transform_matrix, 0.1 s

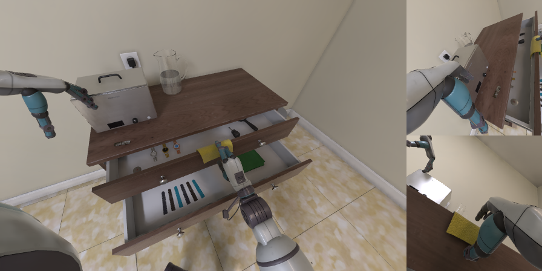R 594 97 717, 67 66 -35, 24 25 94, 58, tips 21 5 153, 21 111 155, 8 54 93. L 406 543 934, 0 0 -100, -100 0 0, 119, tips 21 13 152, 30 -130 154, 6 -130 154. Camera 247 30 1238, 61 25 -75, 38 -93 0
right matrix: -0.702 0.242 0.670 0.594 0.712 0.248 0.656 0.097 -0.007 0.938 -0.347 0.717; gripper: 0.058; thumb: 0.021 0.005 0.153; index: 0.021 0.111 0.155; middle: 0.008 0.054 0.093
left matrix: -0.001 -1.000 -0.001 0.406 -1.000 0.001 0.000 0.543 0.000 0.001 -1.000 0.934; gripper: 0.119; thumb: 0.021 0.013 0.152; index: 0.030 -0.130 0.154; middle: 0.006 -0.130 0.154

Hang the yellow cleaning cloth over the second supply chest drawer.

right matrix: -0.702 0.244 0.669 0.602 0.712 0.250 0.656 0.105 -0.008 0.937 -0.349 0.716; gripper: 0.057; thumb: 0.022 0.005 0.154; middle: 0.008 0.054 0.092
left matrix: -0.001 -1.000 0.000 0.406 -1.000 0.001 0.000 0.543 0.000 0.000 -1.000 0.934
